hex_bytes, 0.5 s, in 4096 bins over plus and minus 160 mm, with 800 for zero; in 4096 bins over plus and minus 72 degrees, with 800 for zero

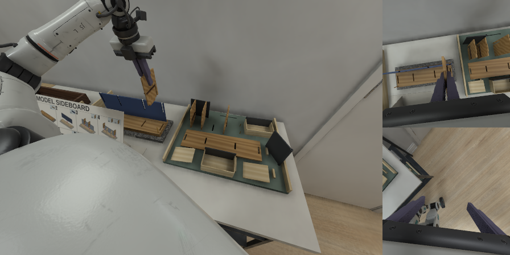R 455 242 -151, 0 100 0, 37 0 -93, 128. L -176 267 534, 7 97 25, 97 -1 -26, 5. Base. Head 43 45. Camera 1363, 0 71 71, 100 0 0

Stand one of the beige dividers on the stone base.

80080080080080080000080A40E7B1800800800FFF800800800800800
